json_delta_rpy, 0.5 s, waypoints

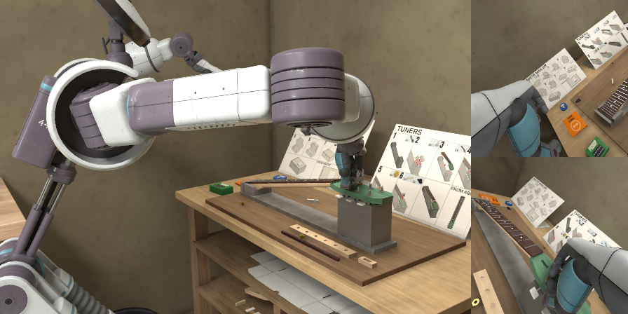R 714 -170 169, 5 4 -100, 77 63 6, 0, tips 24 44 133, 27 72 136, 9 55 84. L 562 517 352, 0 0 -100, -100 0 0, 42, tips 22 -16 147, 21 -101 148, 9 -55 93. Base. Camera -19 -1274 566, 33 92 -23, 94 -35 -4

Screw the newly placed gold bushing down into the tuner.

{"right": {"position": {"x": -2.0, "y": -1.5, "z": -0.1}, "rotation": {"roll": -0.5, "pitch": -0.3, "yaw": -38.3}, "thumb": {"thumb_x": 0.0, "thumb_y": 7.0, "thumb_z": -3.0}, "index": {"index_x": 1.0, "index_y": -7.0, "index_z": -4.0}, "middle": {"middle_x": 0.0, "middle_y": 1.0, "middle_z": -4.7}}, "left": {"position": {"x": 0.1, "y": -0.1, "z": -0.2}, "thumb": {"thumb_x": -0.9, "thumb_y": -0.8, "thumb_z": -0.2}, "index": {"index_x": -0.1, "index_y": 0.0, "index_z": 0.0}, "middle": {"middle_x": 0.0, "middle_y": 0.0, "middle_z": -0.5}}}
